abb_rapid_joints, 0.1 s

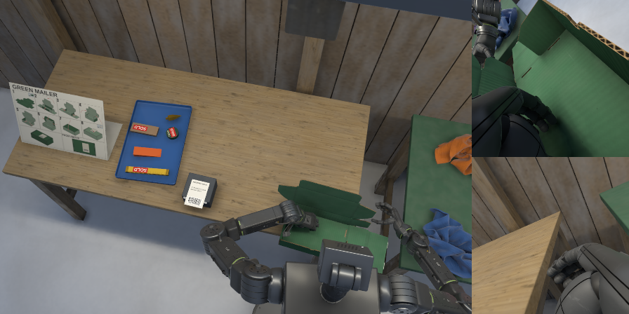R joints -10 57 -22 99 -24 13 147, 492 -254 846, 26 89 -38, 95 -30 -5, 59, tips 12 3 104, 17 75 105, 3 75 105, -11 75 102, -23 77 91. L joints 42 36 -72 111 -122 60 149, 420 30 818, 13 9 -99, 8 99 10, 40, tips 12 -13 105, 18 -66 105, 4 -66 105, -11 -66 102, -23 -67 92. Torso joints 754. Base. Camera -121 225 2594, 43 6 -90, 8 -100 -2
T_ROB_R: MoveAbsJ [-9.6,57.4,-21.9,99.4,-24.4,12.6,147.0], vmax, fine, tool0;
T_ROB_R: g_MoveTo 58.8;
T_ROB_R: Set_thumb [12.3,3.5,104.0];
T_ROB_R: Set_index [17.4,75.2,104.8];
T_ROB_R: Set_middle [3.3,74.6,105.0];
T_ROB_R: Set_ring [-10.7,75.4,102.3];
T_ROB_R: Set_little [-23.1,76.8,91.1];
T_ROB_L: MoveAbsJ [42.4,36.4,-72.2,111.4,-121.8,59.8,148.9], vmax, fine, tool0;
T_ROB_L: g_MoveTo 39.9;
T_ROB_L: Set_thumb [12.4,-13.5,104.6];
T_ROB_L: Set_index [18.1,-66.3,105.2];
T_ROB_L: Set_middle [3.6,-65.6,104.9];
T_ROB_L: Set_ring [-10.7,-66.3,101.8];
T_ROB_L: Set_little [-22.7,-67.1,91.6];
Set_torso [754.2];
Set_base [0.0,0.0,0.0];

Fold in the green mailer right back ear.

T_ROB_R: MoveAbsJ [-8.2,55.1,-24.0,102.1,-26.2,9.0,146.1], vmax, fine, tool0;
T_ROB_R: g_MoveTo 59.2;
T_ROB_R: Set_middle [3.4,74.2,104.8];
T_ROB_R: Set_ring [-10.6,74.7,102.2];
T_ROB_R: Set_little [-23.2,77.0,91.0];
T_ROB_L: MoveAbsJ [42.2,35.7,-72.8,110.5,-123.3,60.0,149.2], vmax, fine, tool0;
T_ROB_L: g_MoveTo 46.9;
T_ROB_L: Set_thumb [13.1,-14.3,104.6];
T_ROB_L: Set_index [17.4,-80.0,105.7];
T_ROB_L: Set_middle [3.5,-66.1,105.3];
T_ROB_L: Set_ring [-10.7,-67.0,101.7];
T_ROB_L: Set_little [-22.7,-67.3,91.6];
Set_torso [753.4];
Set_base [0.1,0.0,0.0];
